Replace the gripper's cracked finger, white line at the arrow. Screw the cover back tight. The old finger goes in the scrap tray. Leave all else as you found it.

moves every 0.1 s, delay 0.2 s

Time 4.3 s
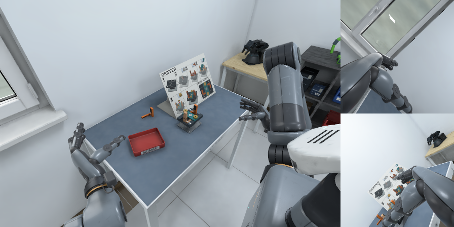C542 R585639416406508534533493594096t517487622i529606624m506607625r482607621e586564383 L452596338518501598597514482096t517513622i529394624m506393625r482393621e480676240

hold
Rm500498500
Rm500481499r501490501
Rm500456486r504458495
Ri500499500m500444464r505437468
Rm500457457r504447448
Rm500480468r501475453
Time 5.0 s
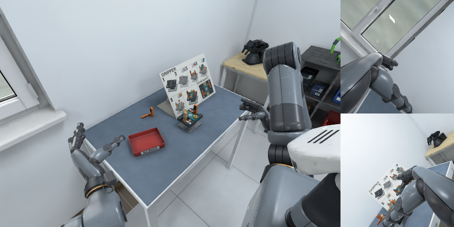C542 R585639416406509534533493594086t517487622i529606624m506575618r484580621e586564383 L452596338518501598597514482096t517513622i529394624m506393625r482393621e480676240

hold
Rm500498494r500500492
Rm500500495
R508502501499503498500e506498498
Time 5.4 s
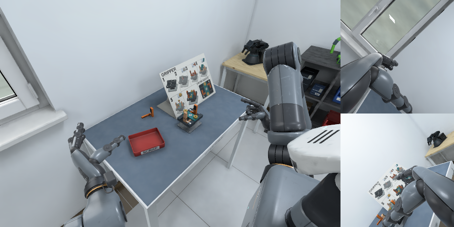C542 R585639416406509534533493594071t517487622i529605624m506544579r487540569e586564383 L452596338518501598597514482096t517513622i529394624m506393625r482393621e480676240

R519505503498507495500e515494495
R534508505497511491500e519494493
R548512507496516488500e512499498
R556512508495519486500e502503503
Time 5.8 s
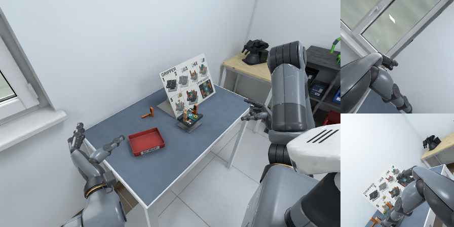C542 R591640417409514540540493592071t517487622i529605624m506544575r487540567e589562382 L452596338518501598597514482096t517513622i529394624m506393625r482393621e480676240

R558509507495520485500e497504505
R558503503496520484500e495504504
R559496499498520484500
R559489496499519484500
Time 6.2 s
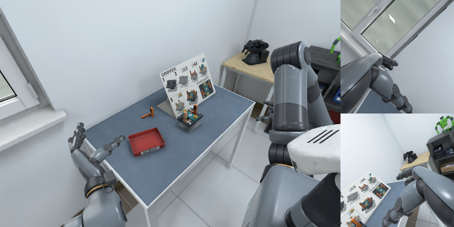C542 R616645421429534561562488578071t517487622i529605624m506544575r487540567e592563383 L452596338518501598597514482096t517513622i529394624m506393625r482393621e480676240

R559486495500519483500
R555480494501518483500
R551472492502517483500
R548466490503516482500e490500500
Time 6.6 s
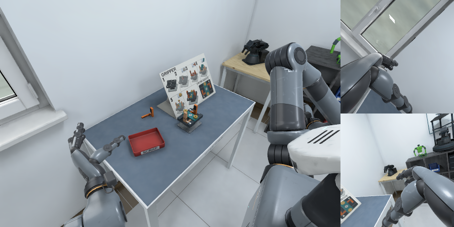C542 R643640419459549577576472559071t517487622i529605624m506544575r487540567e590565385 L452596338518501598597514482096t517513622i529394624m506393625r482393621e480676240

R547463489503516482500e492500500
R541458489504515482500
R533452490505512481500
R527447490506511481500
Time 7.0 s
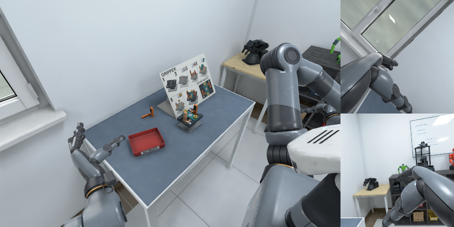C542 R665625415491552585577450539071t517487622i529605624m506544575r487540567e587566385 L452596338518501598597514482096t517513622i529394624m506393625r482393621e480676240

R524445490507511481500e487501499
R517444490507510480500e486500498
R507442492506507480500e482502498
R500441495506505480500e481503498
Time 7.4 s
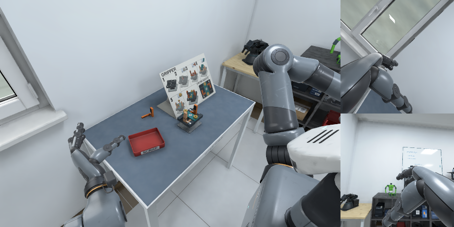C542 R677601410520543588565427521071t517487622i529605624m506544575r487540567e581567385 L452596338518501598597514482096t517513622i529394624m506393625r482393621e480676240

R497440496507505480500e483504498
R490441498507503480500e481504498
R481444501506501480500e478505498
R473447503506499481500e477507497
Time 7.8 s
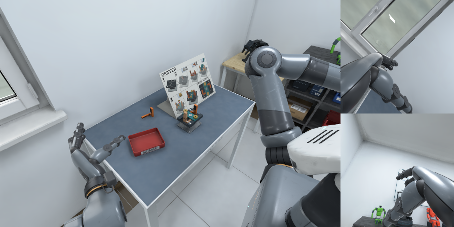C542 R677575407537526589541409509071t517487622i529605624m506544575r487540567e573568385 L452596338518501598597514482096t517513622i529394624m506393625r482393621e480676240

R469448504506499481500e478508496
R465452507505498481500
R461458510504496481500e479516502
R456464512503494481500e479517502
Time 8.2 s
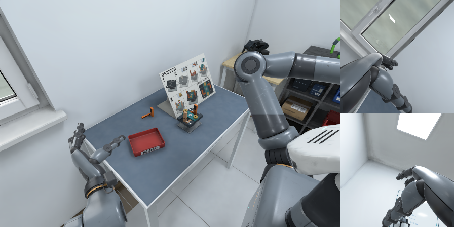C542 R664550409541506591512401501071t517487622i529605624m506544575r487540567e563571383 L452596338518501598597514482096t517513622i529394624m506393625r482393621e480676240

R452468514502494482500e478515498
R449472515501493483500e477514495
R447476516501492483500e479515495
R446483517500492483500e479516495
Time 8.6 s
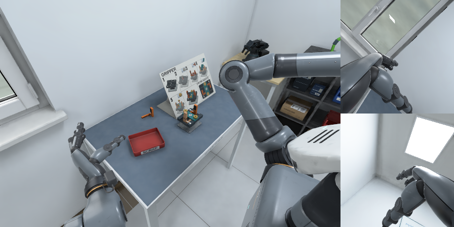C542 R644535414534493594485401498071t517487622i529605624m506544575r487540567e553578383 L452596338518501598597514482096t517513622i529394624m506393625r482393621e480676240

R445492519498491484500e479517494
R444498520497490485500e480519494
R443499520497490485500e482520494
R444504520496490486500e483520493
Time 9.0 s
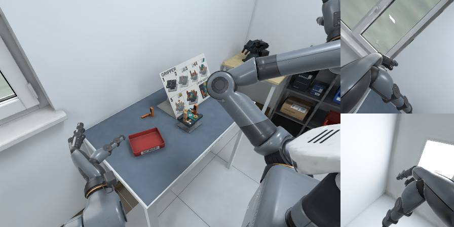C542 R619529422519488597461408496071t517487622i529605624m506544575r487540567e544585381 L452596338518501598597514482096t517513622i529394624m506393625r482393621e480676240

R446512520494490487500e484520493
R448519520493490488500e485521493
R449523520492490488500e485522492
R450526519492490488500e487522492
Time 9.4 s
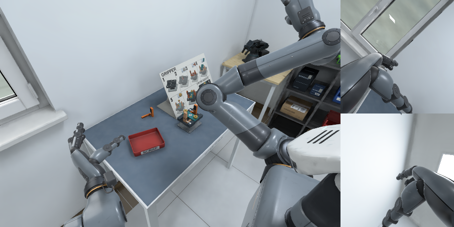C542 R594532431503493600444418495071t517487622i529605624m506544575r487540567e536594378 L452596338518501598597514482096t517513622i529394624m506393625r482393621e480676240

R451528519492490488500e489522493
R455533517490490489500e490522493
R459539515489491491500e491523492
R462543514488491491500e491522491
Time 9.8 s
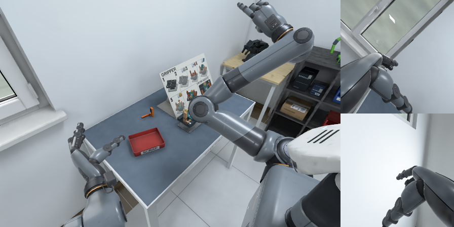C542 R571545440488506599430429496071t517487622i529605624m506544575r487540567e530604375 L452596338518501598597514482096t517513622i529394624m506393625r482393621e480676240

R463545514488491491500e493521492
R465546513488492491500e494523492
R468548511487492492500e495522492
R473551508486493493500e496522492
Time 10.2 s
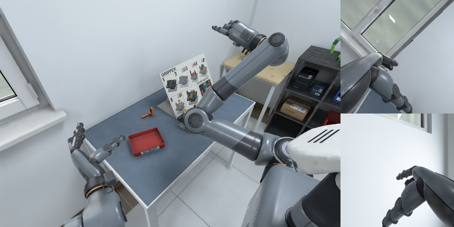C542 R554565446478525594421438498071t517487622i529605624m506544575r487540567e526615371 L452596338518501598597514482096t517513622i529394624m506393625r482393621e480676240

R478554506485494493500e497521492
R481556505485494493500e499520493
R481556504485494493500e499520492
R484557502484495494500e500521493
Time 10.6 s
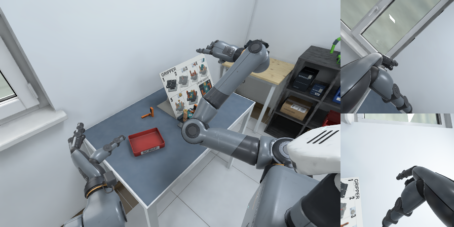C542 R542589449473547584415447502071t517487622i529605624m506544575r487540567e524625367 L452596338518501598597514482096t517513622i529394624m506393625r482393621e480676240

R488558499483496494500e501520494
R492558497483497494500e501519493
R497558494483498494500e503522493
R499558493483498495500e511536497
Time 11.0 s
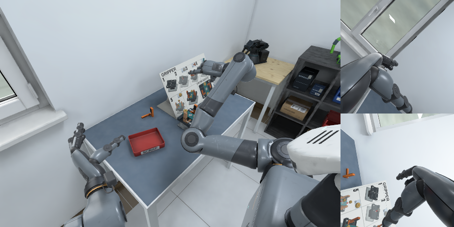C542 R536616449473568568410457507071t517487622i529605624m506544575r487540567e524634364 L452596338518501598597514482096t517513622i529394624m506393625r482393621e480676240

R500558493483499495500e520549500
R500548495486499496500e522545501
R500531497491499497500e518531501
R501514498495499499500e511516501
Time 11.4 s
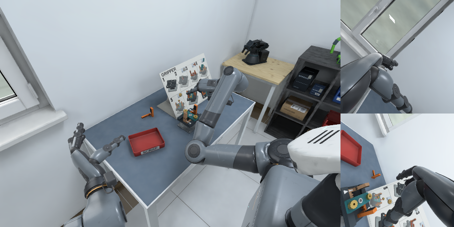C542 R535642446478585548407467515071t517487622i529605624m506544575r487540567e528649362 L452596338518501598597514482096t517513622i529394624m506393625r482393621e480676240

R500505498
R500500499500500500500
R500500500
Ri500499501
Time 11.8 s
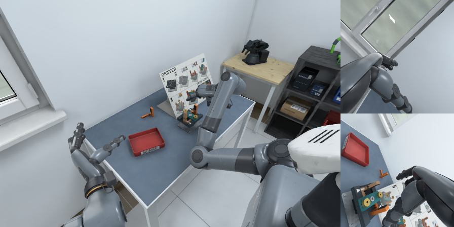C542 R535648445479588542406470516071t517487622i529605624m506544575r487540567e534658362 L452596338518501598597514482096t517513622i529394624m506393625r482393621e480676240

R495499504497501499500t500506502i499489502
R488499510491503497500t500511502i498483502
R479499517485504495500t500512501
R472500523479506493500t500512500i499490499
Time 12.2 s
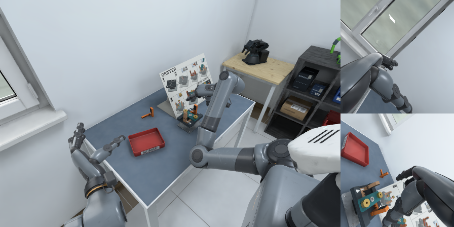C542 R533648446481590539406472518065t517490623i528599625m506544575r487540567e533658362 L453596338518501598597514482096t517513622i529394624m506393625r482393621e480676240

R473509523479507492500t500510499i499491499
R479521517483506493500t500512500i499490500
R487531510488504496500t500513500i499488500
R495537504492502498500t500512500i500495500e503508498
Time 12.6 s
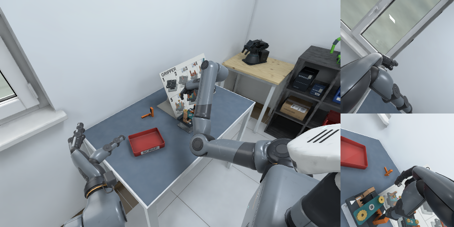C542 R523652454493599512406490532042t517505623i527583625m506544575r487540567e534650371 L452596338518501598597514482096t517513622i529394624m506393625r482393621e480676240

R500534501495501498500t500510500i500494500e502510496
R500523500497501499500t500502500i500494499r500500499
R500511500t501515497i498479495m500500497r500500497
Rt499500500i500499500m500500501r500500499
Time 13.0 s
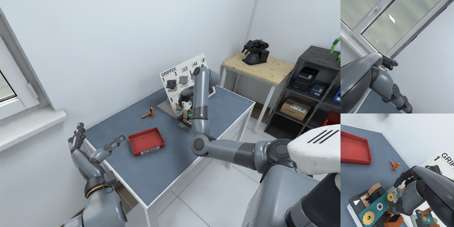C542 R521666455498600500407498536024t517518624i526574625m506544575r487540567e536652372 L452596338518501598597514482096t517513622i529394624m506393625r482393621e480676240

Rt500507499i500496499m500499500
Rt499495501i501510502m500500502r500500502
hold
Re507508502
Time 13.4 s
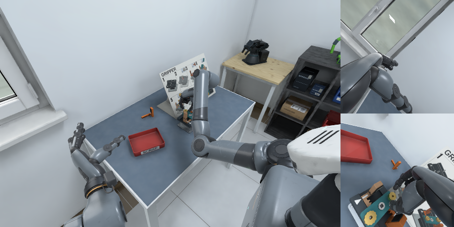C542 R521668455498600500407498536014t517524623i525566624m506543575r487540566e536653372 L452596338518501598597514482096t517513622i529394624m506393625r482393621e480676240

R500499501e519520506
R501499501e527526509
R501499500501500500500e531526510
R500499500e534523510
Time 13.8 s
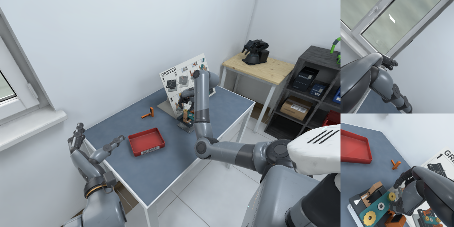C542 R521667455498600500407498536021t516521623i526571624m506544575r487540567e540657373 L452596338518501598597514482096t517513622i529394624m506393625r482393621e480676240

R500499500e537520512
R500499500e539516514
R500499501e541513514
Re535508512
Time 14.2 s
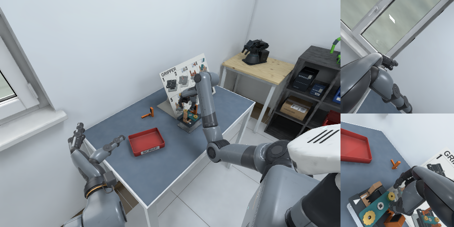C542 R521668455498600500407499536021t516520623i526571624m506544575r487540567e554667378 L452596338518501598597514482096t517513622i529394624m506393625r482393621e480676240

R500500500
hold
R500499500500500500500
R500499500
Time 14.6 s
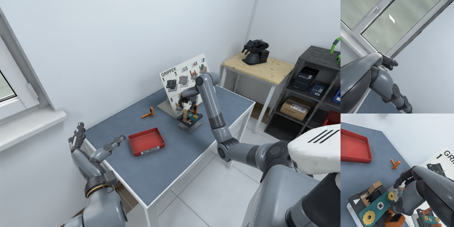C542 R521668455498600499407498536021t516520623i526571624m506544575r487540567e568671382 L453596338518501598597514482096t517513622i529394624m506393625r482393621e480676240

hold
R500501501
R499503501
R499504501
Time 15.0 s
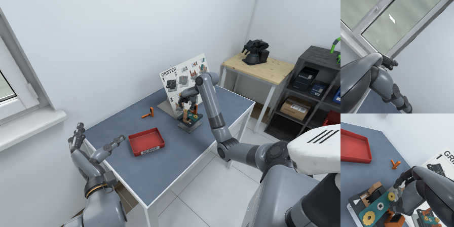C542 R521668455498600499407499536021t516520623i526571624m506544575r487540567e568671382 L452596338518501598597514482096t517513622i529394624m506393625r482393621e480676240

R499505501
R499505501
R499505501
R500505501
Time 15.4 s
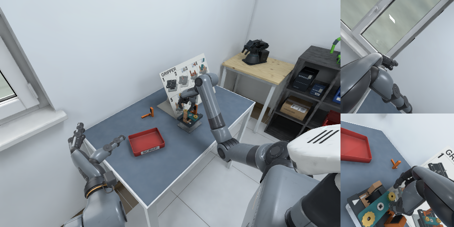C542 R520670456498600500407498536021t516520623i526571624m506544575r487540567e568671382 L452596338518501598597514482096t517513622i529394624m506393625r482393621e480676240

R500505500
R500505500
R500505500
R500505500
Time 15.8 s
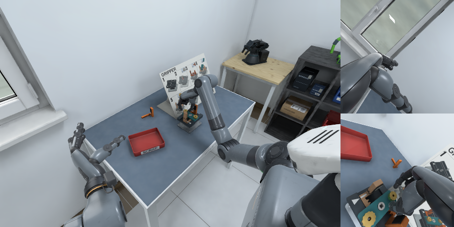C542 R520672456498600499407498536021t516520623i526571624m506544575r487540567e568672381 L452596338518501598597514482096t517513622i529394624m506393625r482393621e480676240

R500505500
R500505500
R500505499
R500505499
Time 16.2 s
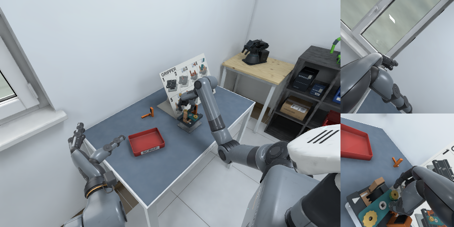C542 R520674456498600499407498536021t516520623i526571624m506544575r487540567e569673381 L452596338518501598597514482096t517513622i529394624m506393625r482393621e480676240

R500505500
R500500500
Rt501500501
hold
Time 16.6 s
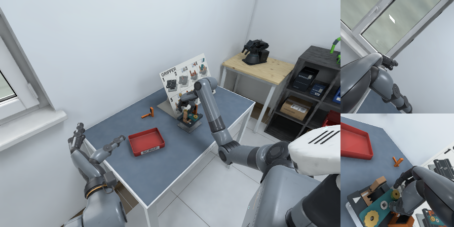C542 R520675456498600500407498536020t516521623i526571624m506544575r487540567e569673380 L453596337518501598597514482096t517513622i529394624m506393625r482393621e480676240

hold
hold
hold
R502499503505517497500t500506500i499496501
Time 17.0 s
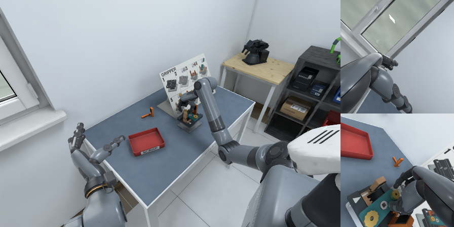C542 R520675456498600500407499536021t517521624i526571624m506544575r487540567e569673380 L452596338518501598597514482096t517513622i529394624m506393625r482393621e480676240

R505498505510531495500i499491501
R505497505508523497500t500507499i500496500
R505498505t500506499i499494499
R504499505t500503499i499495498m500500499r500500499
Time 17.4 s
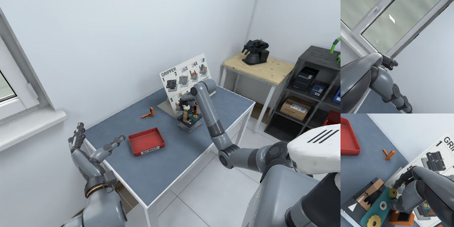C542 R521675458504600508420498560014t517525624i525567626m506544575r487540567e569676377 L452596338518501598597514482096t517513622i529394624m506393625r482393621e480676240

Rt500506499i499491498m500500498r500500498
Rt501510497i499487496m500500497r500500497
R501499498t501512496i499486495m500500497r500500497
R502500491t501509497m500500497r500500497
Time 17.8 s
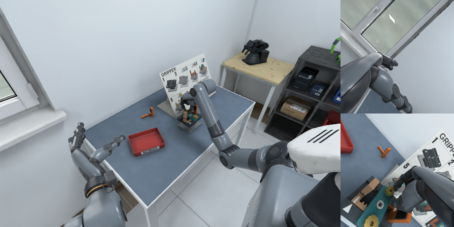C542 R523674459504600509422498562005t517531623i525562624m506544574r487540566e570677377 L452596338518501598597514482096t517513622i529394624m506393625r482393621e480676240

R502500483t501506499i499487496m500500497r500500497
R495499477m500500497r500500497
R486500475m500500497r500500497
R484502484t501499500i498479493m500500497r500500497
